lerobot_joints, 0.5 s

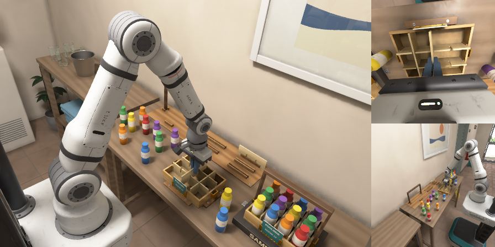R joints 10 23 128 0 27 -11, 463 -72 68, 2 0 -100, -2 100 0, 3. Torso joints 512. Base. Camera -86 -542 793, 58 57 -58, 73 -69 6
{"j1.pos": 10.2, "j2.pos": 23.3, "j3.pos": 128.0, "j4.pos": 0.3, "j5.pos": 27.4, "j6.pos": -11.3, "grip.pos": 3, "t1.pos": 511.6, "forward.pos": 0.0, "left.pos": 0.0, "turn_left.pos": 0.0}

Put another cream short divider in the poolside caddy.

{"j1.pos": 10.2, "j2.pos": 23.9, "j3.pos": 127.5, "j4.pos": 0.4, "j5.pos": 27.8, "j6.pos": -11.4, "grip.pos": 0, "t1.pos": 511.6, "forward.pos": 0.0, "left.pos": 0.0, "turn_left.pos": 0.0}
